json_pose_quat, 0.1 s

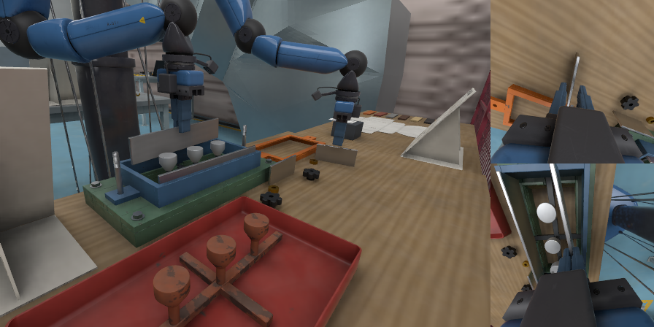R 310 -69 141, 0 0 -100, -100 -6 0, 6. L 563 346 77, 0 0 -100, 18 -98 0, 24. Base. Camera 754 -464 279, -52 78 -36, 82 57 5
{"right": {"position": [0.310, -0.069, 0.141], "rotation": [0.001, 0.727, -0.687, 0.001], "gripper": 0.006}, "left": {"position": [0.563, 0.346, 0.077], "rotation": [0.000, -0.996, -0.088, 0.000], "gripper": 0.024}, "base": [0.000, 0.000, 0.000]}

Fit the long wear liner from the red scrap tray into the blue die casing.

{"right": {"position": [0.309, -0.069, 0.140], "rotation": [0.001, 0.726, -0.687, 0.002], "gripper": 0.000}, "left": {"position": [0.562, 0.347, 0.077]}}
